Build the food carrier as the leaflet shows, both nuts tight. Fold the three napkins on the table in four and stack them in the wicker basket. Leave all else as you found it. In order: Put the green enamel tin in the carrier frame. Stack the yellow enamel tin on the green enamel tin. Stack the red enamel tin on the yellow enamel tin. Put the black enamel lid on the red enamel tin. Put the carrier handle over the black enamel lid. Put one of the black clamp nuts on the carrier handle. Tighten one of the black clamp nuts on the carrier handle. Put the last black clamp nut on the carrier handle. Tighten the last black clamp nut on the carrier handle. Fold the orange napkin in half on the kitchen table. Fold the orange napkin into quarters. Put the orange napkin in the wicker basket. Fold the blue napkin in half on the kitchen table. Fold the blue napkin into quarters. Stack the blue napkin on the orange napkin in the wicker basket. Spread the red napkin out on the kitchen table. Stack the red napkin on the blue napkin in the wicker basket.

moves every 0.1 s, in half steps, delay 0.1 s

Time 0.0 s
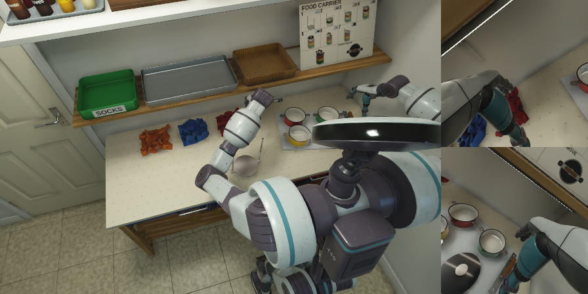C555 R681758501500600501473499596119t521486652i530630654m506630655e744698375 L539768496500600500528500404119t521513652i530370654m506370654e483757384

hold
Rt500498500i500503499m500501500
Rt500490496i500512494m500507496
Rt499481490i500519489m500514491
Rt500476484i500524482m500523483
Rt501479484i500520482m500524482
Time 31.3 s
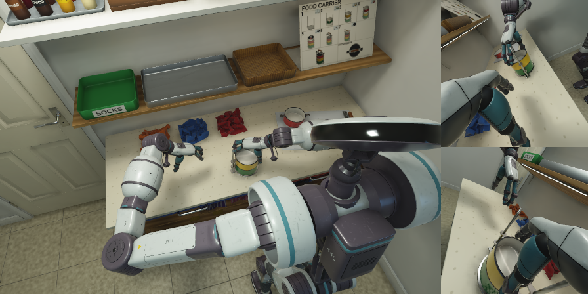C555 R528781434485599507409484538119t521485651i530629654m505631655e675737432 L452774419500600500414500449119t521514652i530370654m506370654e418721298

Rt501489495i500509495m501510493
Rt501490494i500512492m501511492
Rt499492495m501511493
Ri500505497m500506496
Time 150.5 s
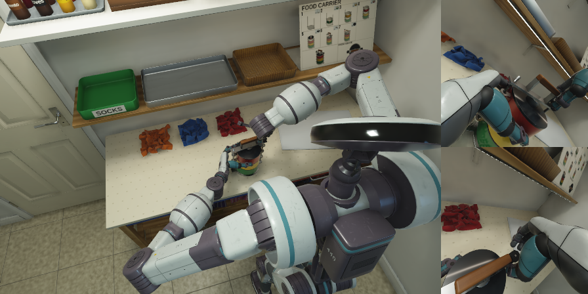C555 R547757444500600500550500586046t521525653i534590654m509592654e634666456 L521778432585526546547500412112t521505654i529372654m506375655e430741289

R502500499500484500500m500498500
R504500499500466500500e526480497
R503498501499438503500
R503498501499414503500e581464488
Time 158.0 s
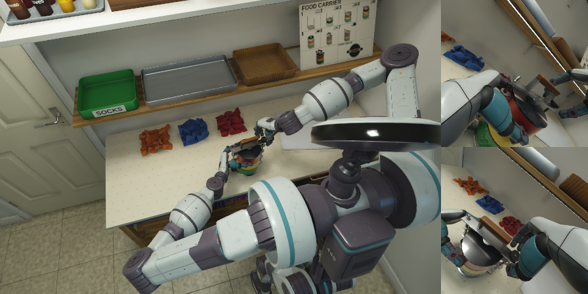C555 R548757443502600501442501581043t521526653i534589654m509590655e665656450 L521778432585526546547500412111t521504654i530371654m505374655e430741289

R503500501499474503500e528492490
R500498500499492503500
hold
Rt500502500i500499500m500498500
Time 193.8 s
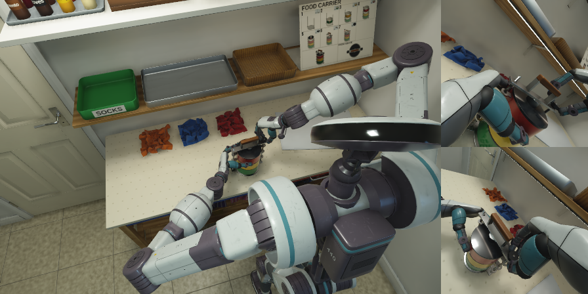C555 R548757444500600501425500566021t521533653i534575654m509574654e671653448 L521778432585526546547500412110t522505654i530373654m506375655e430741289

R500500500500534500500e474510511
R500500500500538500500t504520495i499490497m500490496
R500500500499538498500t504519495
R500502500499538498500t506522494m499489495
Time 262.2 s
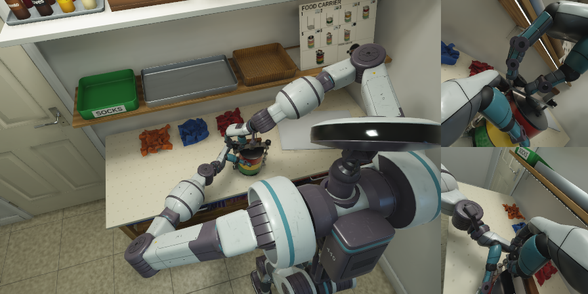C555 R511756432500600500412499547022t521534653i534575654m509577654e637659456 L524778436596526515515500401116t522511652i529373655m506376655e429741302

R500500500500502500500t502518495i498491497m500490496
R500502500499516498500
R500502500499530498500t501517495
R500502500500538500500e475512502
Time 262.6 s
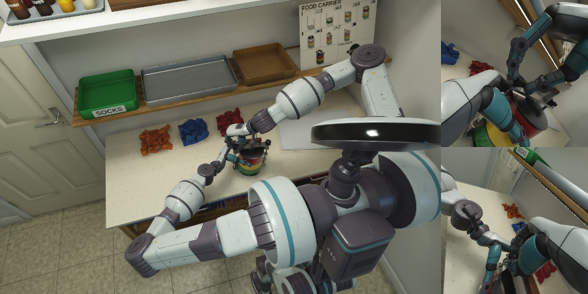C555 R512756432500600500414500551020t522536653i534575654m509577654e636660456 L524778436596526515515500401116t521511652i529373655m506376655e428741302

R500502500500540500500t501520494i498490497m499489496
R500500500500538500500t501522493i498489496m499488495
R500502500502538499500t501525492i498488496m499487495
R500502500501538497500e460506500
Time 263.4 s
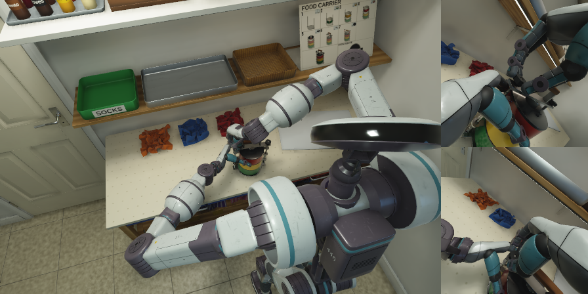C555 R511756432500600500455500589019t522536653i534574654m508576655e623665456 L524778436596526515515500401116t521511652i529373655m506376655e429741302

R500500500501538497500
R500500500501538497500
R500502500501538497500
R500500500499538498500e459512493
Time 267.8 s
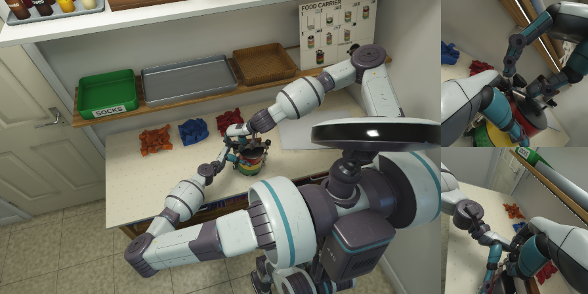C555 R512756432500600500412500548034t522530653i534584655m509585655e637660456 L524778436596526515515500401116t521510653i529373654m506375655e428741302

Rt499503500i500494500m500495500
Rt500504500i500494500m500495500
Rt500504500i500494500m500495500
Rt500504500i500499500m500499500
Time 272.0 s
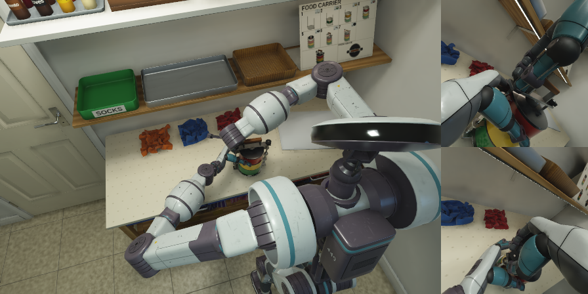C555 R512756432500600500535499594031t522531653i534581655m509583655e602676453 L524778436595526515515500401116t521510653i530373654m506375655e429741302

Rt500499500i500503500
Rt500503500
R500500500500492500500
R502500499500476500500i500499500
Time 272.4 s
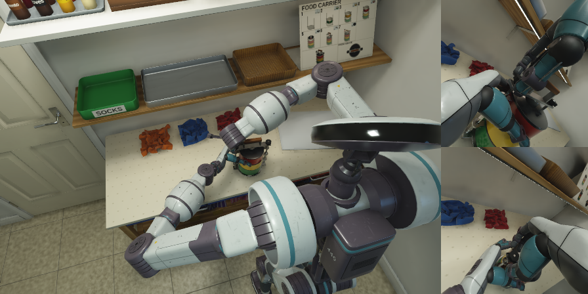C555 R512756432500600500535500594043t522526653i533590654m509589655e602675453 L524778436595526515515500401116t521510653i530373654m506375655e429741302

R502500499498452501500e539470509
R503500501498422501500
R503500501499402503500e594458513
R503498501499396503500
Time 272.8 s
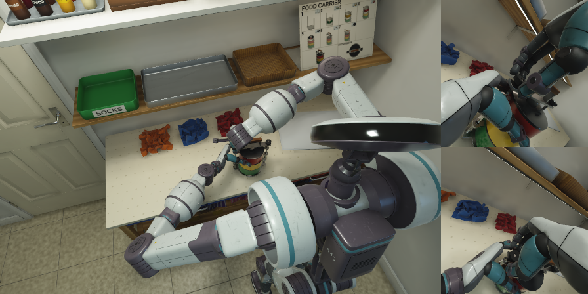C555 R512756432501600500510500600041t522527653i534589654m509589655e609670455 L524778436596526515515500401116t521510653i530373654m506375655e429741302

R502498499497396503500e610468505
R502500499497394503500
R500498500497408503500e589474498
R500500500497436503500
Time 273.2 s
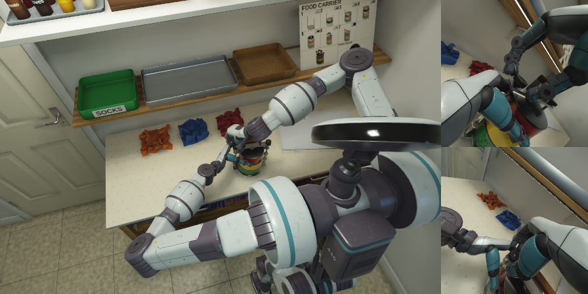C555 R512756432502600501431500573041t522527653i534589654m509589655e630663456 L524778436595526515515500401116t521510653i530373654m506375655e429741302

R497498499497464503500
R497500499497486503500
R498500501499496503500
hold
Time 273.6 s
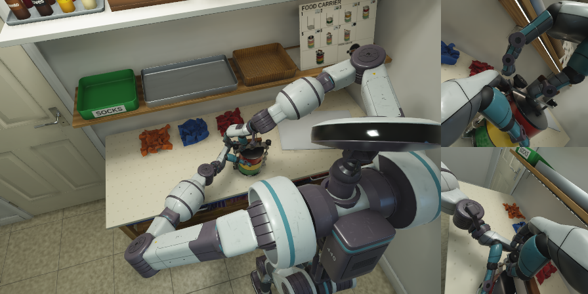C555 R512756432500600501412500547041t521527653i534589654m509589655e637660456 L524778436596526515515500401116t521510653i530373654m506375655e429741302

Rt500503500i500497500m500496500
Rt500505500i500496500m500495500
Ri500496500m500495500
Rt500504500i500496500m500495500
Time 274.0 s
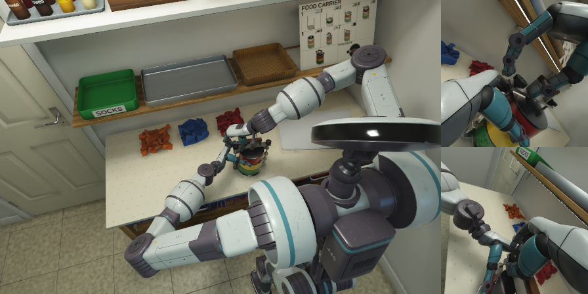C555 R512756432500600500412500547036t522530653i534586654m509586655e637661456 L524778436596526515515500401116t521510653i530373654m506375655e429741302

Rt500504500i500496500m500495500
Rt500504500i500496500m500495500
Rt500504500i500496500m500494500
Rt500499500i500496500m500495500
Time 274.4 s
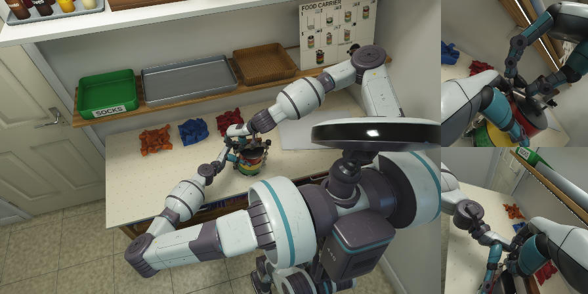C555 R512756432500600500412500547027t522534653i533582654m509580655e637661456 L524778436596526515515500401116t521510653i530373654m506375655e429741302

Ri500496500m500499500
Ri500496500m500500499
Ri500495500
Ri500495500
Rt500502500i500500499m500499500
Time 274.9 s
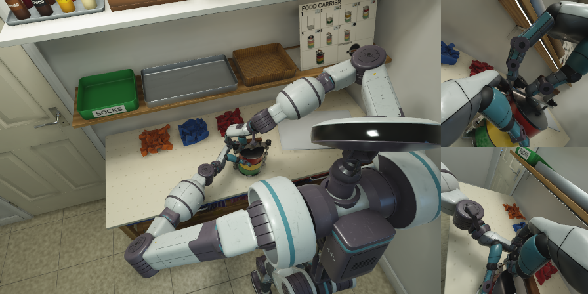C555 R512756432500600500412500547024t522533653i534576655m509579655e637661456 L524778436596526515515500401116t521510653i530373654m506375655e429741302

Rt500511497i499496498m500494498
Rt501521494i498492497m499490496
Rt502526492i498488496m499487495
R501500502500508500500t502521494i498490497m499489496
R501500502500524500500e485504501
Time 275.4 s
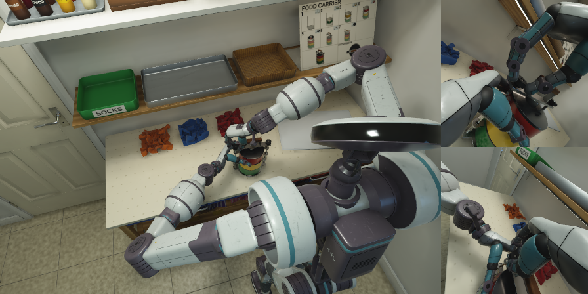C555 R512756432500600500412500548019t522537653i533574654m509577654e637661456 L524778436596526515515500401116t521510653i530373654m506375655e429741302

R501500502500536500500
R501500502499538498500i499490497
R503500501499538498500
R503500501502540499500e465508502
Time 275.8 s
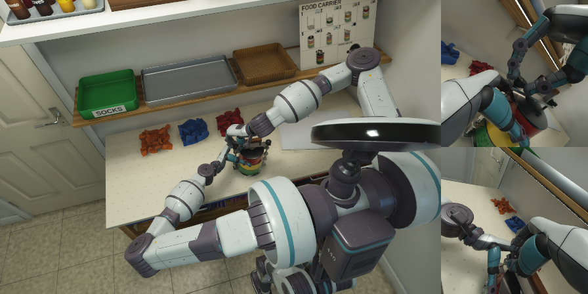C555 R512756432500600499426500568019t522537653i534574654m509577654e634663456 L524778436596526515515500401116t521510653i530373654m506375655e429741302

R502500499502540499500
R502500499501538497500t501523493i498488496m499487495
R502500499501538497500e459506498
R503500501501538497500m499487494
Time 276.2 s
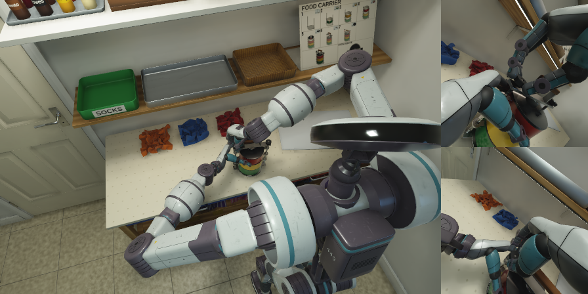C555 R512756432499600500446500584019t522537653i534574654m509578655e627666456 L524778436596526515515500401116t521510653i530373654m506375655e428741302

R502500499501538497500
R502502499499540498500e457510498
R503500501500540500500
R503500501501538497500
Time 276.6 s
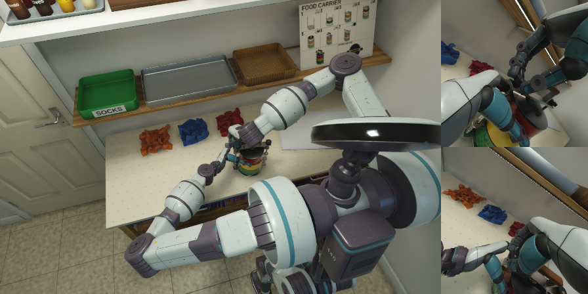C555 R512756432499600500472500596018t522537653i534574654m509577654e618668456 L524778436596526515515500401116t521510653i530373654m506375655e429741302

R504500499501538497500
R502500499501538497500e460510495 Lt499474504
R504500499499538498500
R502500499499540498500
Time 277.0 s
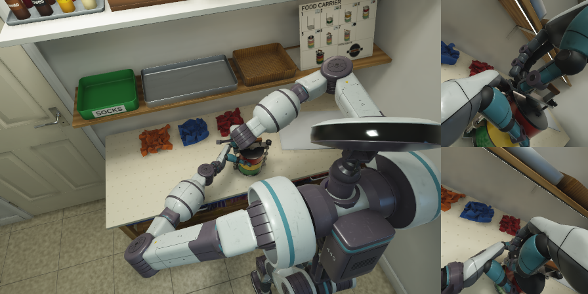C555 R512756432499600500503500600018t522537653i534574654m509577654e611671455 L524778436596526515515500401115t521510653i530373655m506375655e429741302

R504500499499540498500
R504500499501538497500e463506492
R501500497501530497500e468486493
R501500497
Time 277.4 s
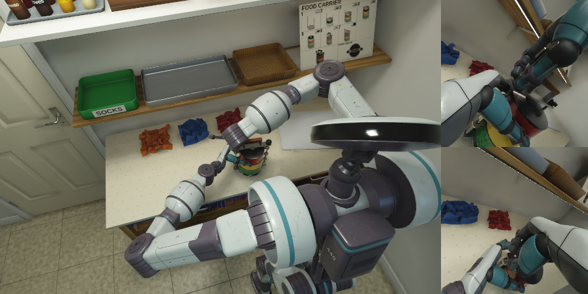C555 R512756432499600500531500595018t523537653i535574654m509577654e604675454 L525778436595526515516500401115t522510653i530373655m506375655e429741302

Rt500523493i497489496
hold
hold
hold
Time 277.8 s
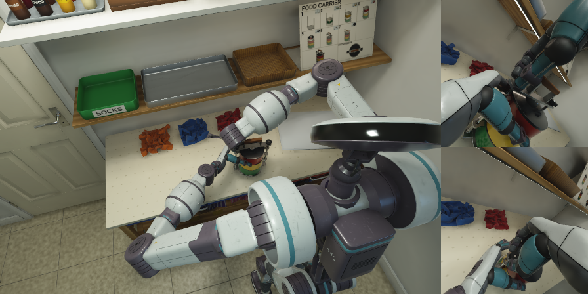C555 R512756432500600501535500594018t522537653i534574654m508577654e602673453 L525778436595526515516500401115t522510653i530373655m506375655e429741302

hold
Rt500512497i499494498m500494498
Rt501500500i500499500m500499500
Rt500499500i500501500m500501500
hold
Rt499500500i500501500m500501500
Rt499499500m500501500
Rt499495500i500505500m500505500
Rt499491499i500512499m500508499
Rt499491500i500514499m500508500
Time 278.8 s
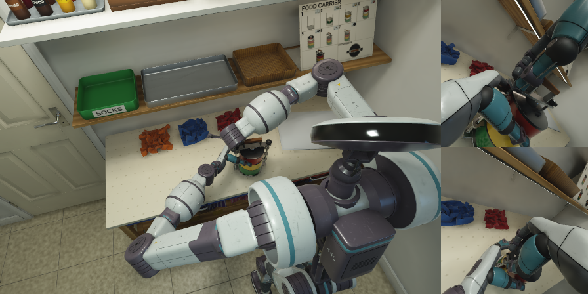C555 R512756432500600500534500594026t522534653i534578655m509580655e602673453 L525778436595526515516500401115t522510653i530373655m506375655e429741302

Rt499496500i499508500
hold
Ri500499501
R500500500500492500500t500501500i500499500
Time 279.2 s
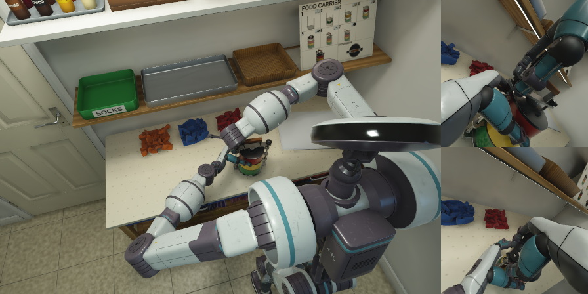C555 R512756432500600500534500594043t521526653i533590654m509588655e602673453 L525778436595526515516500401115t522510653i530373655m506375655e429741302

R502500499500478500500
R502500499498452501500e539472507
R501500502498422501500
R501498502499402503500e591458512
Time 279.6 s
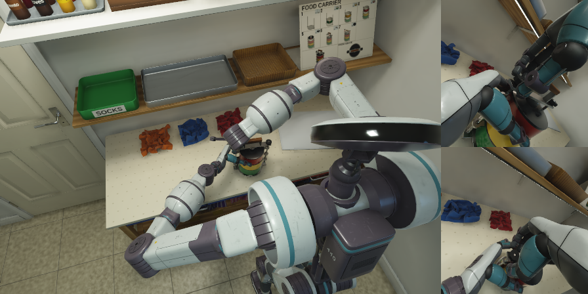C555 R512757432501600500517500599041t521527653i534589654m509588655e605670454 L525778436595526515516500401115t522510653i530373655m506375655e429741302

R503498501499396503500
R502498499499396503500e613468506
R502500499497394503500e608470499
R500498500497408503500
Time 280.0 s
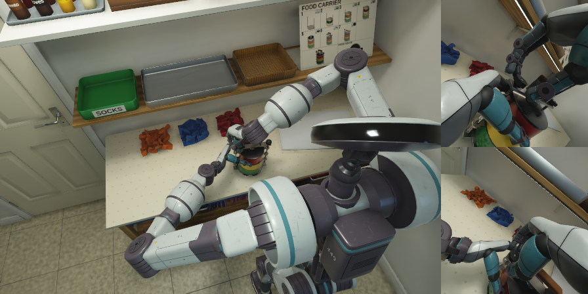C555 R512756432501600501455500589041t521527653i533589654m509588655e624663456 L525778436595526515516500401115t521510653i530373655m506375655e429741302

R500498500497436503500
R497500499497464503500t500503500i500497500m500496500e531490497
R497500499497484503500t500505500i500496500m500495500
Ri500496500m500495500
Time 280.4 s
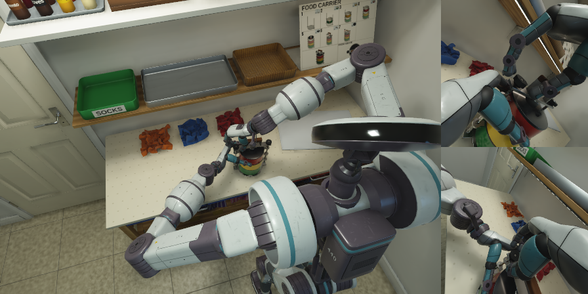C555 R513756432501600501414500551041t521527653i533589654m509588655e636658455 L525778436595526515516500401115t521510653i530373655m506375655e429741302

Rt500504500i500496500m500494500
Rt500504500i500496500m500495500
Rt500504500i500496500m500494500
Rt500504500i500496500m500499499
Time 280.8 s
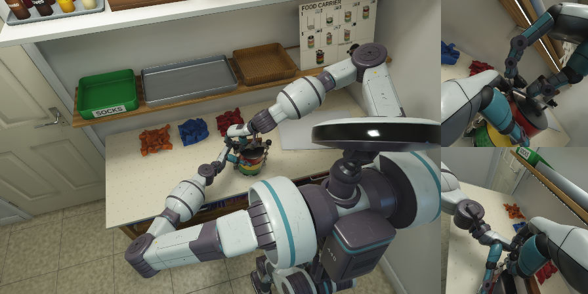C555 R512756431500600500412500547029t521533653i533583654m509581655e637658455 L525778436595526515516500401115t521510653i530373655m506375655e429741302

Rt500504500i500496500
Rt500504500i500496500
Rt500499500i500496500
Ri500496500
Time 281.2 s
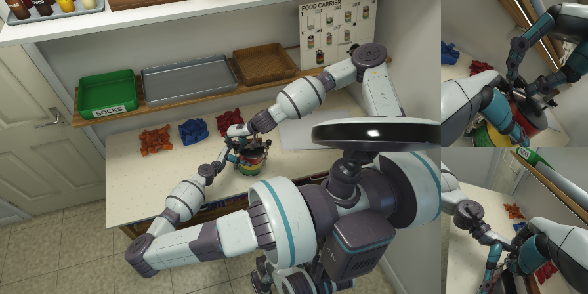C555 R512756431500600500412500547023t522537653i533578654m509581654e637658455 L525778436595526515516500401115t521510653i530373655m506375655e429741302

Ri500495500
Rt500506498i500498499m500498499
Rt501515497i499495498m500494498
Rt501518496i499494498m500493498
Rt501518495i499492497m500492497
R499500503500508500500
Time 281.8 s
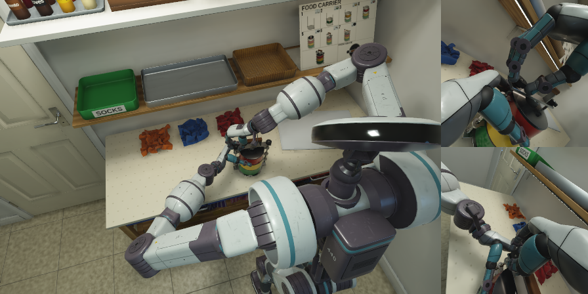C555 R512756431500600500412500547019t522539653i534575654m509580654e637658455 L525778436595526515516500401115t521510653i530373655m506375655e429741302

R499502503500524500500t501517495i498491497m500491497
R499500503500536500500e478514504
R500500500502538499500i498492498m499491497
R500500500502538499500
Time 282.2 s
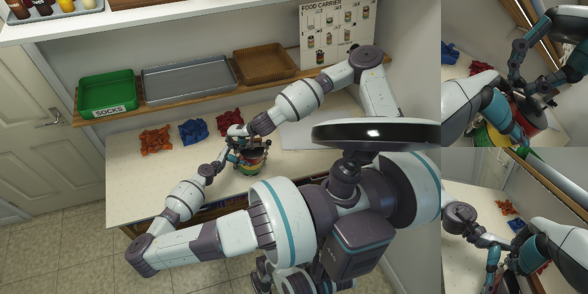C555 R512756432499600500422500563019t522539653i534575654m509580654e635660456 L525778436595526515515500401115t521510653i530373655m506375655e429741302

R501500502501540497500e465510502
R501502502499540498500
R501502502502538499500e461504499
R503500501502538499500t501518495i499491497m500490497
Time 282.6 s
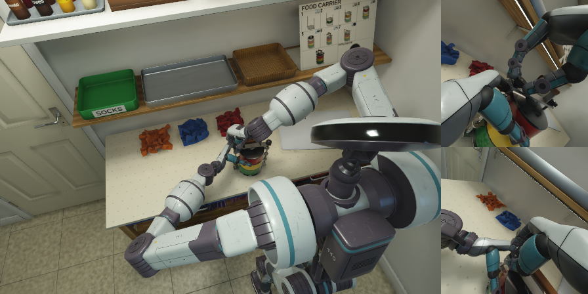C555 R512756432499600499443500582019t522539653i534575655m509580654e628663456 L525778436596526515515500401115t521510653i530373655m506375655e429741302

R503500501501538497500t502521494i498490497m500489496
R502502499499538498500t502523492i498488496m499488495
R502502499501540497500t502524492m499487495e457508498
R504500499501540497500
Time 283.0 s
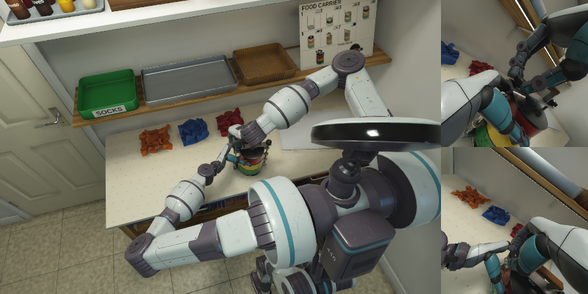C555 R512756432499600500468500595018t522540653i534575655m509580654e620666456 L525778436596526515515500401115t521510653i530373655m506375655e429741302

R504500501501538497500
R504502501499538498500e463510496
R504502501499538498500
R504500499501538497500
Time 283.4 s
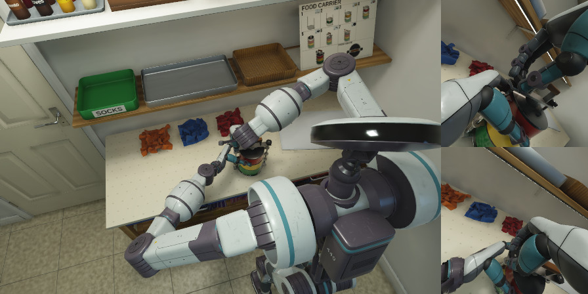C555 R512756432499600500496500600018t523540653i534575655m509580654e612668455 L525778436596526515515500401115t521510653i530373655m506375655e429741302

R504500499501540497500
R504502499499540498500
R504502499499538498500e470516494
R504500499499530498500t500524492
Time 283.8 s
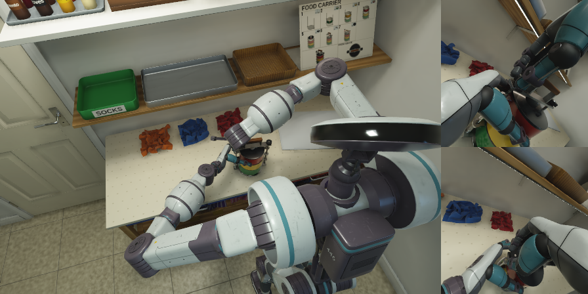C555 R512756432499600500525500597018t523539653i534575655m509580654e605672454 L525778436595526515515500401115t521510653i530373655m506375655e429741302

hold
hold
hold
hold
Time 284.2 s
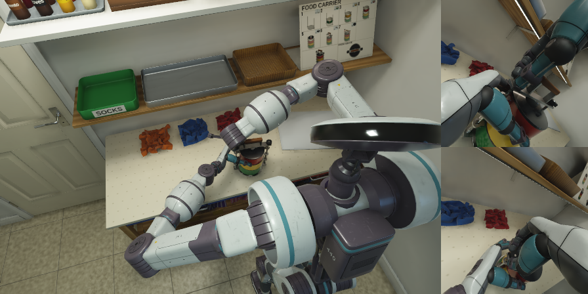C555 R512756432499600500535500594018t523539653i534575655m509580654e602674453 L525778436595526515516500401115t521510653i530373655m506375655e429741302

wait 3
Rt499517495i498491497m499491497
Rt500505499i500497499m500497499
Rt500499500i500501500m500501500
hold
Ri499501500m500501500
Rt499500500m500501500
Rt499497500i500503500m500503500
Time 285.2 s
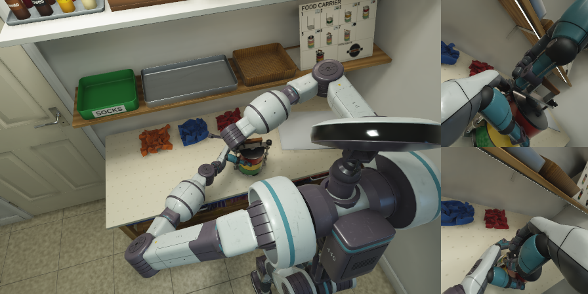C555 R512756432500600500535500594022t524537654i534578655m509581655e602674453 L525778436595526515516500401115t521510653i530373655m506375655e429741302

Rt499492499i500509499m500507499
Rt498488499i499513499m500509500 Lt500474504i499510502
Rt498492500i499510500m500506500
Rt499497500i500504500m500502500
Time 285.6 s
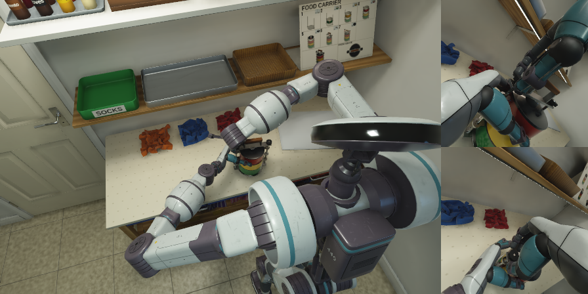C555 R513756432500600500534500594040t522528653i534588654m509589654e602674453 L525778436595526515515500401115t521510653i530374655m506375655e429741302

Ri500499500m500499500
R498502501500496500500t500501500
R500500500500484500500
R502500499500464500500
R501500502500434500500e554464508
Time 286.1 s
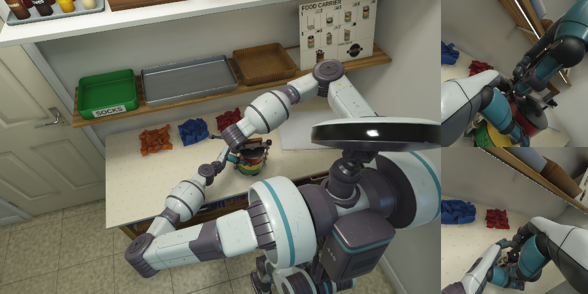C555 R513756432500600500530500595042t522527653i533589654m509589654e603673454 L525778436595526515515500401115t522510653i529374654m506375655e429741302

R501500502498408501500
R501498502499396503500e601458510
R502500499499396503500
R500498500497396503500e610470503
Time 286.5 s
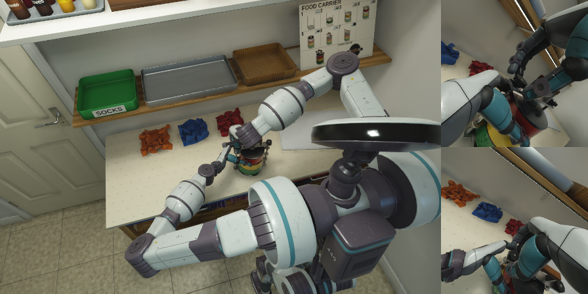C555 R513756432501600500480500598042t522527653i533589654m509589654e618666456 L525778436595526515515500401115t522510653i529374654m506375655e429741302

R500498500497400503500
R499496498498424505500e571476496
R497498499498452505500
R497500499497476503500
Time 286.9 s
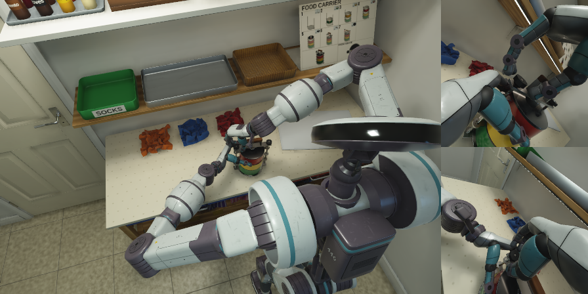C555 R513756432502600501420501560042t522527653i533589654m509589654e635659456 L525778436595526515515500401115t522510653i529374654m506375655e429741302

hold
hold
Rt500501500i500499500m500498500
Rt500504500i500496500m500495500
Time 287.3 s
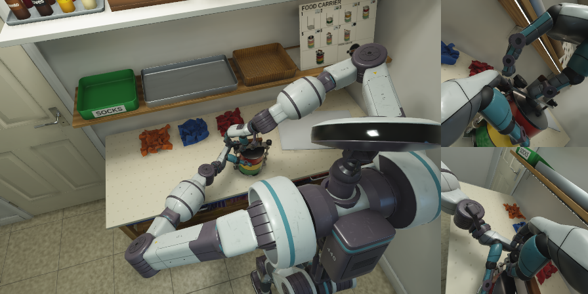C555 R513756431500600500412500547042t522527653i533589654m509589654e637659455 L525778436595526515515500401115t522510653i529374654m506375655e429741302

hold
Rt500504500i500496500m500495500
Rt500504500i500496500m500495500
Ri500496500m500495500
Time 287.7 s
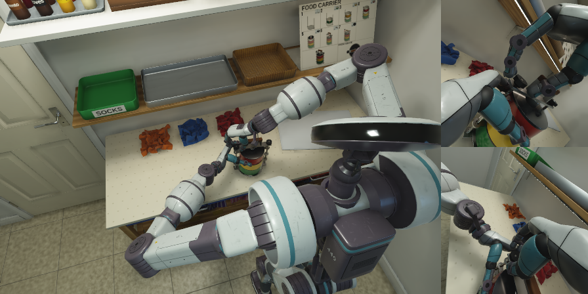C555 R513756431500600500412500547033t522531653i533585654m509584654e638659455 L525778436595526515515500401115t522510653i529374654m506375655e429741302

Rt500504500i500496500m500495500
Rt499504500i500496500m500500499 Lt499475504i500510503
Ri500496500m500501499
R500500500t500504500i500496500
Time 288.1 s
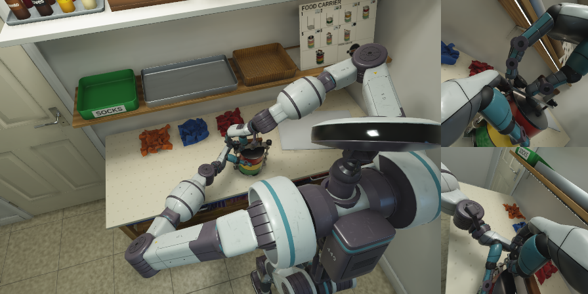C555 R513756432500600500412500547025t522535653i533580654m509581655e637659455 L525778436595526515515500401115t522510653i529374654m506375655e429741302

Rt500499500i500496500
Ri500496500
Ri500496500
Rt500505499i500499500m500499500
Rt501512498i499497499m500496499
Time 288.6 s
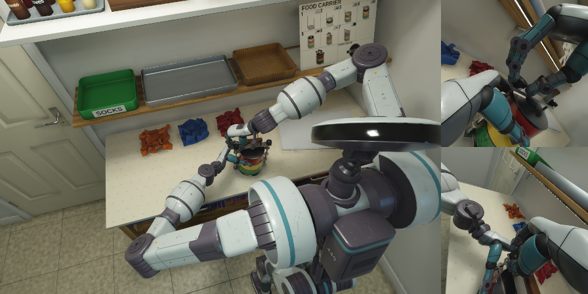C555 R513756431500600500412500547024t521535653i533576655m509582654e638659455 L525778436595526515516500401115t522510653i530374655m506376656e429741302

Rt501513497i499496498m500495499
R500500500500504500500t501512497i499495498
R498500501500518500500t501513496i499493498m499494498
R498502501500532500500t501516495i499492497m499492497
R498502501501538497500t502517495i499491497e472512504
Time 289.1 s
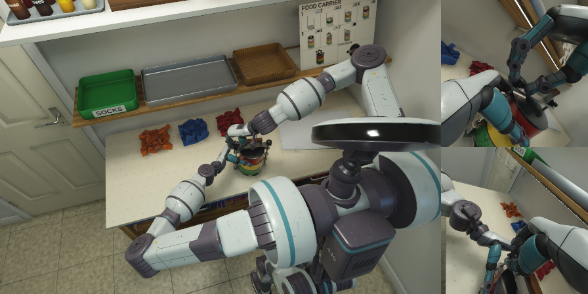C555 R513756431499600500416500555019t521539653i533575654m509581654e637660456 L525778436595526515516500401115t521510653i530374655m506376656e429741302

R500500500501538497500t502518495m500491497
R500500500502538499500t502520494i498490497m500490497
R501500502500538500500t502522493i498489496m499489496e464508500
R503500501499538498500t502523492i498488496m499488495
